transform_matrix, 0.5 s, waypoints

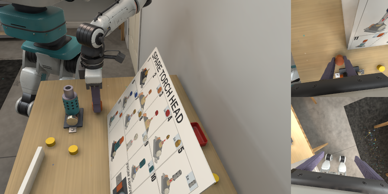R 439 -30 279, 0 0 -100, 0 -100 0, 128. L 369 511 25, 0 0 -100, 88 48 0, 34. Base. Camera 880 829 547, -75 -21 -63, -32 95 6
right matrix: 1.000 0.000 -0.001 0.439 0.000 -1.000 0.001 -0.030 -0.001 -0.001 -1.000 0.279; gripper: 0.128
left matrix: -0.477 0.879 0.000 0.369 0.879 0.477 -0.003 0.511 -0.002 -0.001 -1.000 0.025; gripper: 0.034
base: 0.000 0.000 0.000

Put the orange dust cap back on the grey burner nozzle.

left matrix: -0.477 0.879 0.001 0.385 0.879 0.477 -0.003 0.500 -0.003 -0.001 -1.000 0.124; gripper: 0.024
